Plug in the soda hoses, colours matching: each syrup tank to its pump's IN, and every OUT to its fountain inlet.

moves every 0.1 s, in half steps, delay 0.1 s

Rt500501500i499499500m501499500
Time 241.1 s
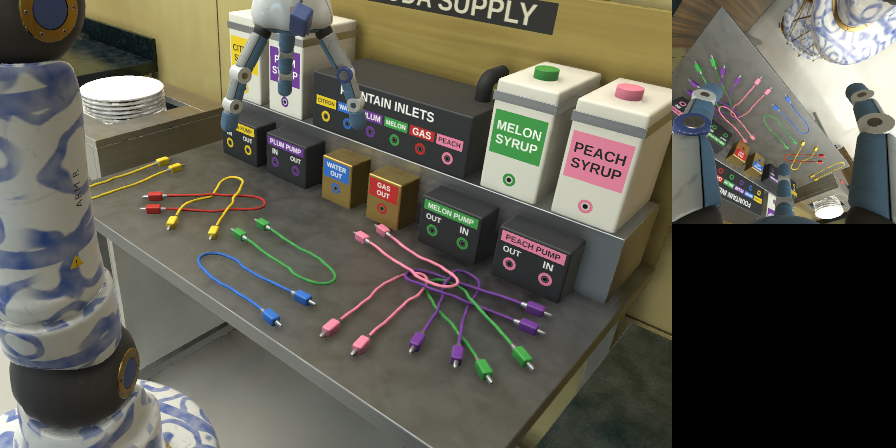C529 R490556421500600499406500535142t500418647i571541647m429541647e447516357

Rt500502500i495497501m505497501
Rt500520506i482489506m518489506
Rt500521506i482490505m518489505
Rt500519505i481489504m519489504
Rt500510501i481489502m519490502
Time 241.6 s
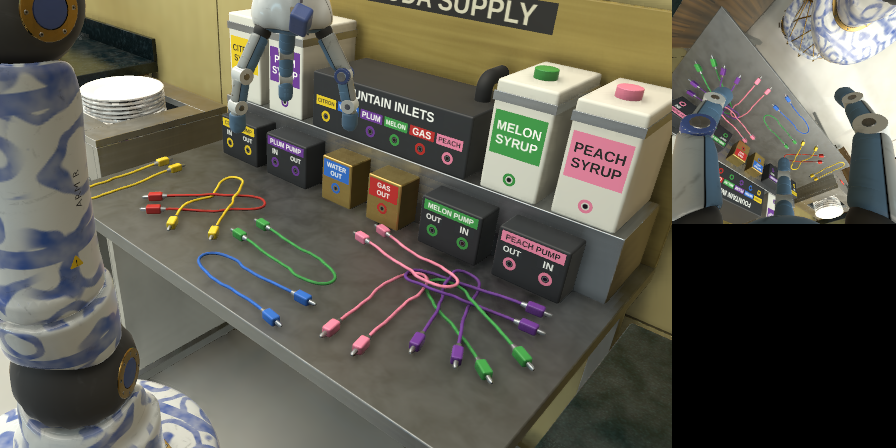C529 R490556421500600499406500535118t500433651i558533651m442533651e447516357

Rt500506500i481489501m519490501
Rt500506499i481489499m519490499
Rt500507499i482490498m518489498
Rt500509498i482490497m517490497
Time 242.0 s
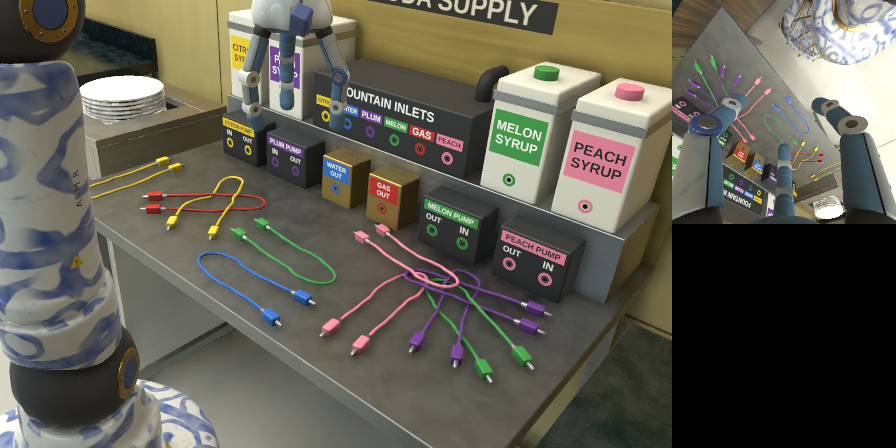C529 R490556421500600499406500535077t500444652i536521653m464521653e447516357

Rt500511498i485491497m515491497
Rt500511497i486492497m514492497
Rt500511496i487493496m513492496
Ri491495497
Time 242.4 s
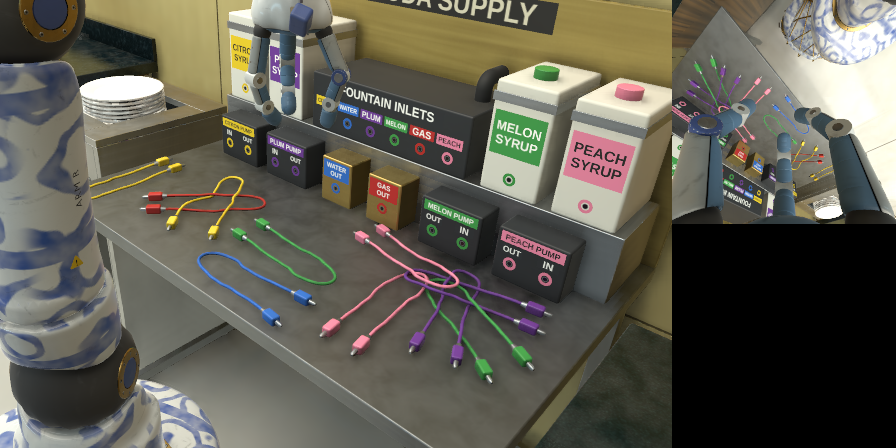C529 R490556421500600499406500535041t500457650i518510649m482511649e447516357

R511498503
R529494508
R550502516500512500500
R569520523501528497500m501500500
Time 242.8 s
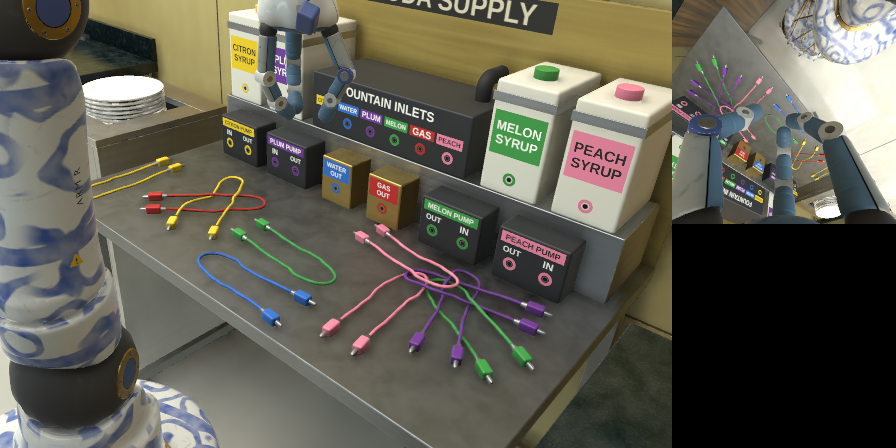C529 R493555422500600499406500535022t500464647i509505647m491505647e447516359

R576538524501542494500
R573550523500554493500
R568554522503560493500
R565556521505564492500
